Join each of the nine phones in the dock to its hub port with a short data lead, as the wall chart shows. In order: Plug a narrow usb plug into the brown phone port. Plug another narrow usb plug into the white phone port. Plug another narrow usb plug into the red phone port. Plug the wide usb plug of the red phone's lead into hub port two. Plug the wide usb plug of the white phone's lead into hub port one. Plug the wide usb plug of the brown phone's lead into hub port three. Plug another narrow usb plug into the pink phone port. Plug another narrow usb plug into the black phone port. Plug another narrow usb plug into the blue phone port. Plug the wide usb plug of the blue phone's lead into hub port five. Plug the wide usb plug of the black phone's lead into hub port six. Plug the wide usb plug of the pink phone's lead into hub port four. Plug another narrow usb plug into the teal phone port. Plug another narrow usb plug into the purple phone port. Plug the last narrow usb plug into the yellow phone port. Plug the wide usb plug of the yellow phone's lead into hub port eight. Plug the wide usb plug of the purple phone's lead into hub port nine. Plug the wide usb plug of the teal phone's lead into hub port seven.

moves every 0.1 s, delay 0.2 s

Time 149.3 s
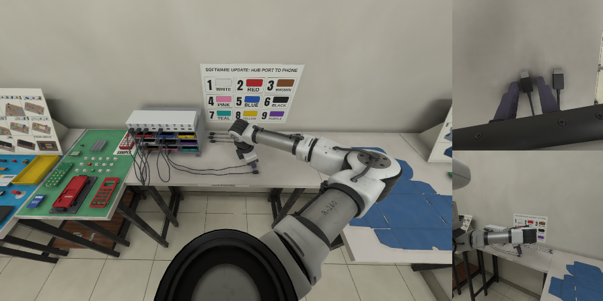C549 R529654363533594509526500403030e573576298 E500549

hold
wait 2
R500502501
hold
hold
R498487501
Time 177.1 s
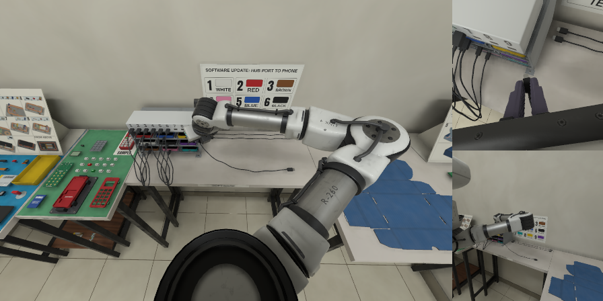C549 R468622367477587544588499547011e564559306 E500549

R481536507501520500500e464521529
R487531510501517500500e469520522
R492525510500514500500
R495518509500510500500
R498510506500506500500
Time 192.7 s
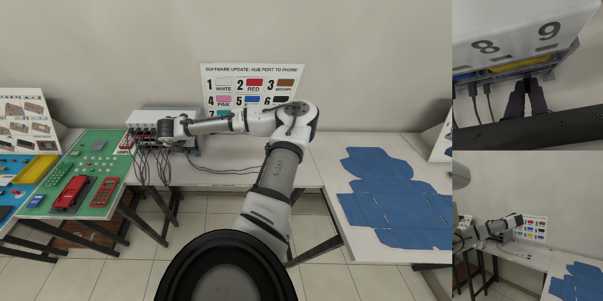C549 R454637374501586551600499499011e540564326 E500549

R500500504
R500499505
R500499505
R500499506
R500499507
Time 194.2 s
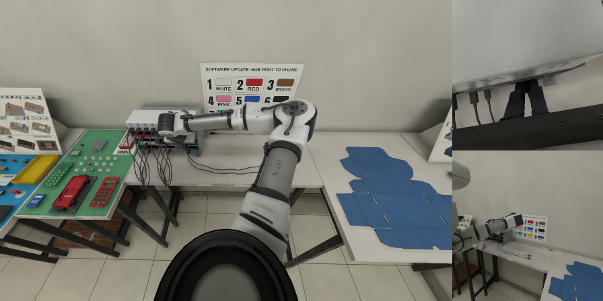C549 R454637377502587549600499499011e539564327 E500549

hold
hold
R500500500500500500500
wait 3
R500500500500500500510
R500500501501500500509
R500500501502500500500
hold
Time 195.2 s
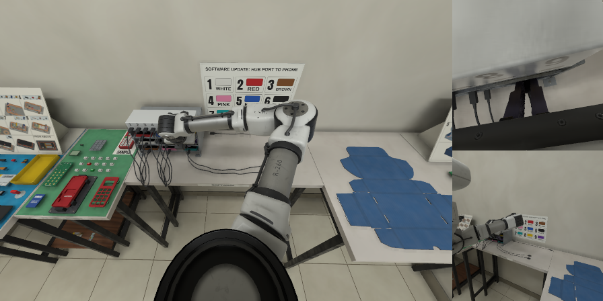C549 R454637377501587549600499499011e539564327 E500549

hold
hold
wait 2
R500498499
R500489492
R500479484499500500500
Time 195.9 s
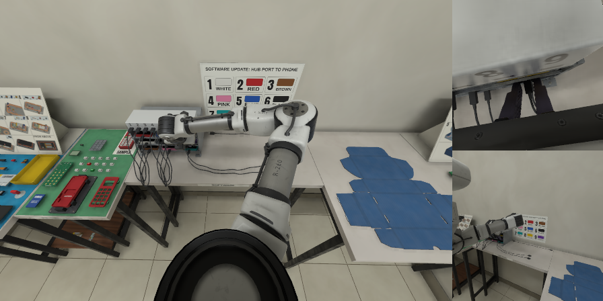C549 R454637377501586551600499499020e539564327 E500549

R502471476496501501500e508482492
R510470472494505501540e511480489
R533480478495516501540e520485484
R557494488498527501540e530491478
R570503499500532501540e533496475
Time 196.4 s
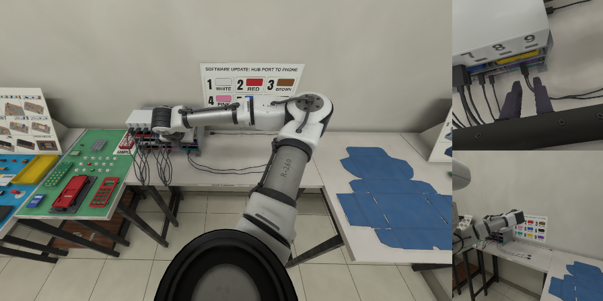C549 R457625367503589546600500494020e542557323 E500549

R572505507501531500539e531499475
R571504515501527499500e528501476
R569503520501524499500e524501478
R567502524501522499500e521502480
R565502526501521499500e516503484
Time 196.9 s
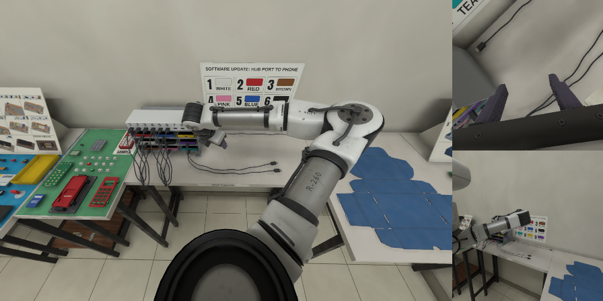C549 R492625369525588540584501445067e558555311 E500549

R565502527500520499500e512502487
R565501527500519500500e510503489
R565501526501519500500e508505492
R564501526501520499500e504508498
R564501526501520499500e500508503
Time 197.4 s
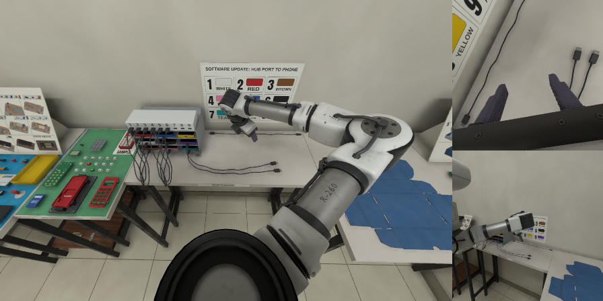C549 R527626383538588528558501418067e566557303 E500549

R564501526501520499500e497509507
R564501526501519499500e494508510
R563502526500519499500e490511514
R561502525500518499500e486514519
R557505523501517499500e483516522
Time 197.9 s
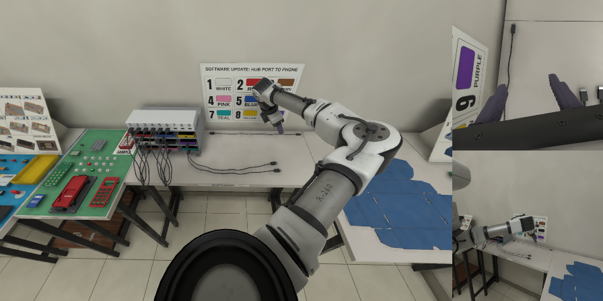C549 R560627397547587514525502403067e566561304 E500549

R549509518501513499500e483515520
R542515513501509499500
R535520509501505499500
R529523506500503499500
R521521503
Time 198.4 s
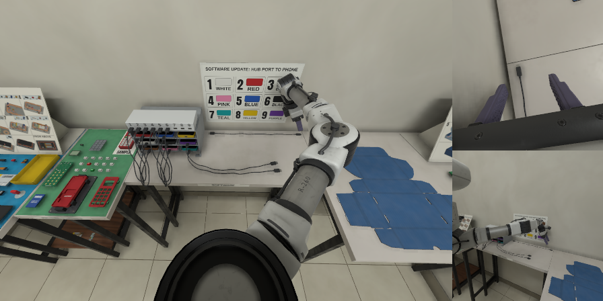C549 R587632406549587501500501400067e558569314 E500549

R514517502
R507509501
R502503501
hold
hold
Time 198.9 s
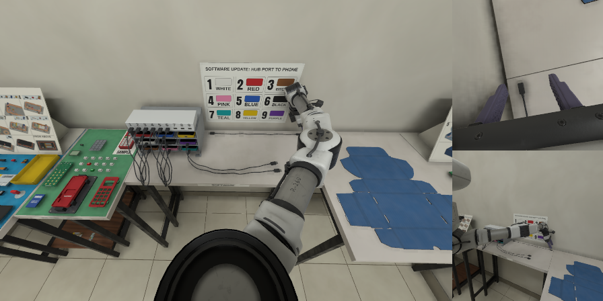C549 R596640407550587500499501400067e555577317 E500549

R498512499
R497523499
R497526499499499500500
R498521500
R499517499
R500515500
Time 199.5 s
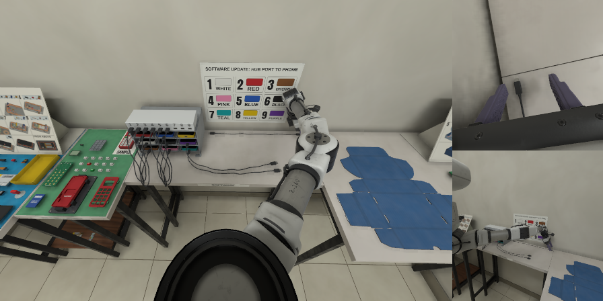C549 R595647407550587500499501400067e555581317 E500549

R500510500
R500504501500500500460
R500502500500500500460
R500502500500500500460
R499502501501500500460
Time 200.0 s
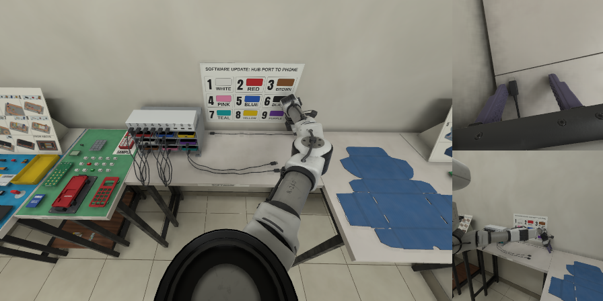C549 R595653407550587500499500400067e553585318 E500549

R500502502501500500460e500498500
R500502503501500501465e498497502
hold
R500502502501499500500
hold
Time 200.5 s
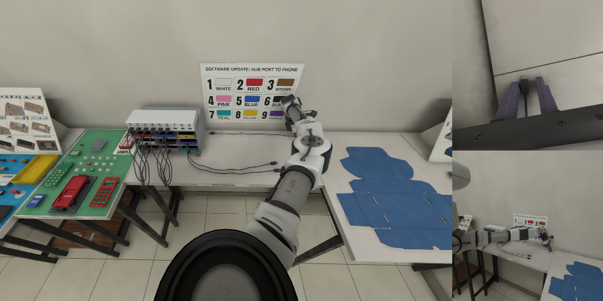C549 R595653406550587499499500400025e553584319 E500549

hold
hold
hold
R500487497500497500500
R499469493500493500500
R500448490501487500500
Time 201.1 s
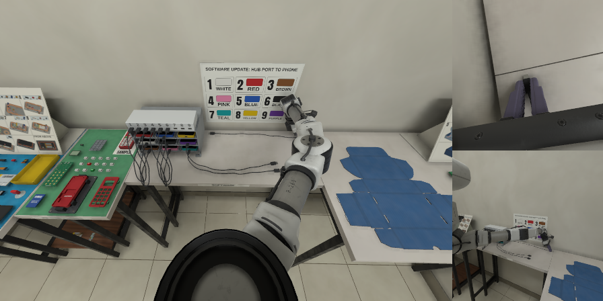C549 R595653407550587500500500400011e554584318 E500549

R499437489500481499500e531457466
R498433492500475497500e527454463
R497434495501470496500e523457462
R496439499502467496500
R495445501503466496500
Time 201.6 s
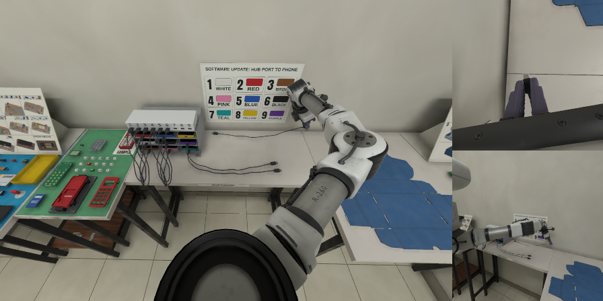C549 R594628402550585515527501404011e568566304 E500549

R493450503503466496500e514479465
R493451503504466495500
R492450503505466496500
R492451502505466497500
R492451502505466498500e508501480
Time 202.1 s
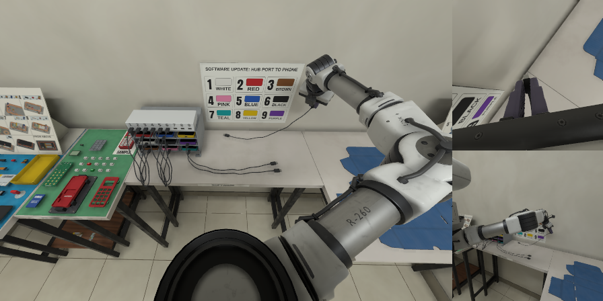C549 R591600403538580546577500436011e576553285 E500549

R492452502506466498500e506504487
R492454501506469499500e504506495
R492458500505472499500e501507503
R492460500504474499500e497504510
R492461500504476500500e494501515
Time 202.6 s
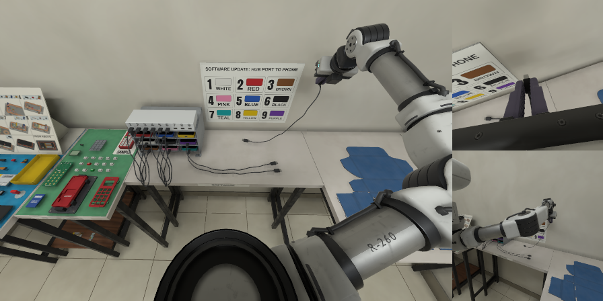C549 R587574404506574567600500491011e580554276 E500549

R493460500504477500500e490494520
R492460499504477500500
R488465498503476500500
R483473498501476500500
R475485496500474499500
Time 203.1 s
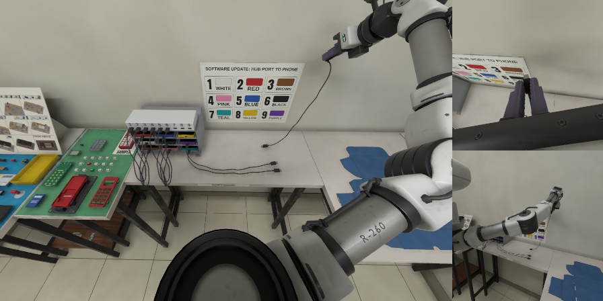C549 R583553403476570567594500534011e576552285 E500549

R467495493499471498500
R459510491497469496500
R452521490495467494500e482501522
R445528489495468493500e491508515
R441529489496471493500e497513510
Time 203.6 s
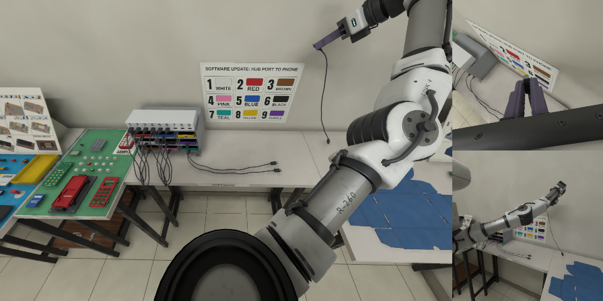C549 R568547400448571547566499575011e565548300 E500549

R437525492497479494500e502516505
R435519496497488495500e503514501
R434516496498497496500e507512497
R434518495499502497500e508512496
R438523489499507498500e513513489
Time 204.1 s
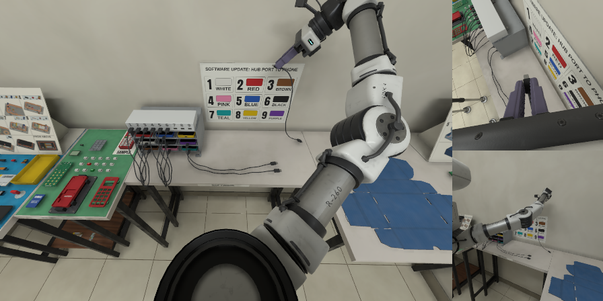C549 R537560396442580517528499596011e564554305 E500549

R442529483499510498500e515513486
R447534477498514498500e516512483
R449536474498516498500e514508483
R451539473498516499500e511503485
R452539472498516499500
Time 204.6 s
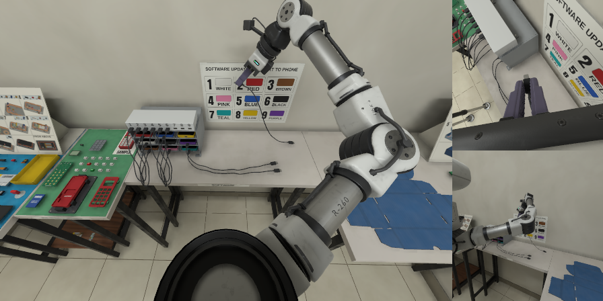C549 R506573389450583522539499592011e570560299 E500549

R452539473498518499500
R452540474499520498500
R451541477499523499500e486477511
R453542480498527499500
R458540486498530500500
